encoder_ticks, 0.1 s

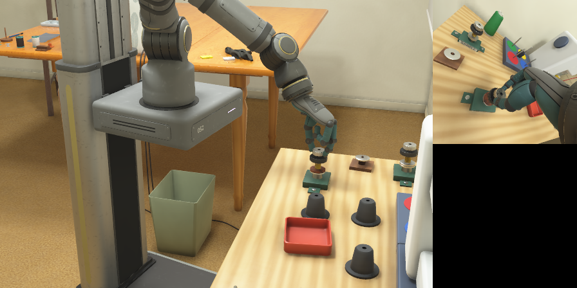R joints 74 40 69 124 82 -33 -101, 486 -86 77, -1 0 -100, 96 -26 -1, 11, tips 14 23 104, 13 56 105, 6 38 52. Torso joints 488. Base. Camera 842 -1146 544, -45 80 -38, 87 49 0
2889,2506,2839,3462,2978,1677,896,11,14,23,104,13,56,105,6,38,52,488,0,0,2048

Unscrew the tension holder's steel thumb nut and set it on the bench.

2946,2541,2855,3451,3059,1767,638,0,15,38,99,15,40,100,6,37,53,488,0,0,2048
